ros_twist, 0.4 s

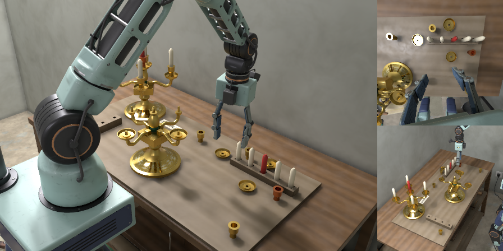R 515 -23 992, -1 2 -100, 27 -96 -2, 74. Base. Camera -275 -615 1613, 62 60 -51, 70 -71 1

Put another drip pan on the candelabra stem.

twist: {linear: {x: 0.065, y: -0.106, z: -0.182}, angular: {x: -0.01, y: 0.00, z: 0.00}}
gripper: {position: 0.074}
cmd_vel: {linear: {x: 0.000, y: 0.000}, angular: {z: 0.000}}
